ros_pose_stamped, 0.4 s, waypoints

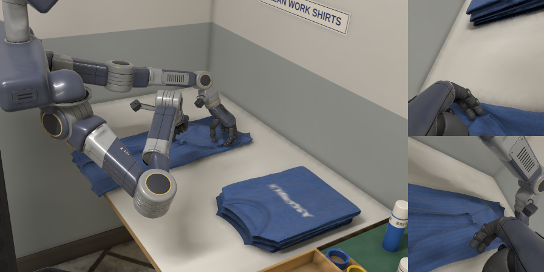R 434 -121 932, 6 8 -99, 62 77 10, 38, tips 15 20 124, 23 73 125, 7 73 125, -10 40 66, -21 39 60. L 693 -44 830, -6 8 -99, -68 73 10, 30, tips 15 -24 124, 23 -69 125, 6 -70 125, -10 -41 64, -22 -39 59. Base. Camera -251 -1306 1692, 50 73 -47, 84 -54 7
right_pose: {position: {x: 0.4337, y: -0.1205, z: 0.9320}, orientation: {x: 0.332, y: 0.942, z: 0.049, w: 0.017}}
right_gripper: {position: 0.0382}
right_thumb: {thumb_x: 0.0151, thumb_y: 0.0203, thumb_z: 0.1242}
right_index: {index_x: 0.0235, index_y: 0.0735, index_z: 0.1255}
right_middle: {middle_x: 0.0066, middle_y: 0.0735, middle_z: 0.1254}
right_ring: {ring_x: -0.0099, ring_y: 0.0404, ring_z: 0.0656}
right_little: {little_x: -0.0215, little_y: 0.0394, little_z: 0.0597}
left_pose: {position: {x: 0.6930, y: -0.0439, z: 0.8303}, orientation: {x: 0.364, y: -0.930, z: -0.049, w: 0.015}}
left_gripper: {position: 0.0300}
left_thumb: {thumb_x: 0.0154, thumb_y: -0.0242, thumb_z: 0.1242}
left_index: {index_x: 0.0234, index_y: -0.0687, index_z: 0.1250}
left_middle: {middle_x: 0.0062, middle_y: -0.0696, middle_z: 0.1251}
left_ring: {ring_x: -0.0102, ring_y: -0.0413, ring_z: 0.0644}
left_little: {little_x: -0.0220, little_y: -0.0395, little_z: 0.0586}
base: {forward: 0.0000, left: 0.0000, turn_left: 0.000}

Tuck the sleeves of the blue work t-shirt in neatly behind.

right_pose: {position: {x: 0.4338, y: -0.1205, z: 0.9320}, orientation: {x: 0.332, y: 0.942, z: 0.049, w: 0.017}}
right_gripper: {position: 0.0383}
right_thumb: {thumb_x: 0.0150, thumb_y: 0.0204, thumb_z: 0.1242}
right_index: {index_x: 0.0232, index_y: 0.0741, index_z: 0.1253}
right_middle: {middle_x: 0.0066, middle_y: 0.0733, middle_z: 0.1254}
right_ring: {ring_x: -0.0099, ring_y: 0.0405, ring_z: 0.0653}
right_little: {little_x: -0.0212, little_y: 0.0388, little_z: 0.0600}
left_pose: {position: {x: 0.7013, y: -0.0532, z: 0.8324}, orientation: {x: 0.364, y: -0.929, z: 0.063, w: -0.025}}
left_gripper: {position: 0.0298}
left_thumb: {thumb_x: 0.0153, thumb_y: -0.0244, thumb_z: 0.1242}
left_index: {index_x: 0.0233, index_y: -0.0686, index_z: 0.1249}
left_middle: {middle_x: 0.0062, middle_y: -0.0690, middle_z: 0.1251}
left_ring: {ring_x: -0.0102, ring_y: -0.0403, ring_z: 0.0654}
left_little: {little_x: -0.0218, little_y: -0.0396, little_z: 0.0590}
